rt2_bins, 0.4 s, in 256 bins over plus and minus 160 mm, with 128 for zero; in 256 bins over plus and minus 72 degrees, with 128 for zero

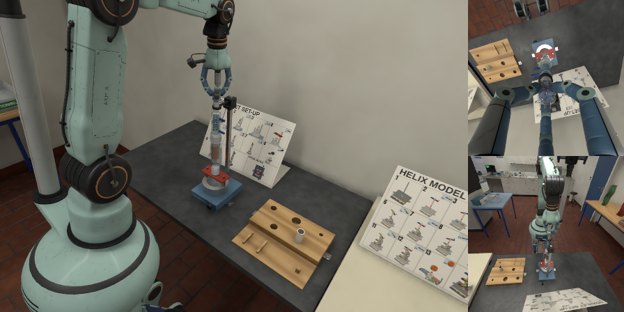R 419 47 1180, 2 1 -100, 66 75 2, 21, tips 0 -17 146, 16 10 146, -16 9 146. Base. Camera -209 -571 1551, 63 52 -58, 67 -74 5

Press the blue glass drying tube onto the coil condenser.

0 128 128 122 128 128 128 215 128 128 128 128 129 128 128 128 128 128 128 128
